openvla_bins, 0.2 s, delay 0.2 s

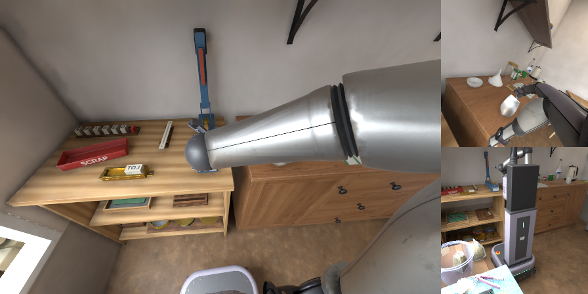R 69 -11 441, 10 20 97, 89 -46 1, 81, tips 13 -11 103, 20 89 104, 5 90 105, -9 34 55. Base. Head -7 46. Camera 1282, 0 -70 -72

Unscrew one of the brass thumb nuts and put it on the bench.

128 128 128 128 128 128 255 128 128 128 128 128 128 128 128 128 128 128 128 145 133 146 128 128
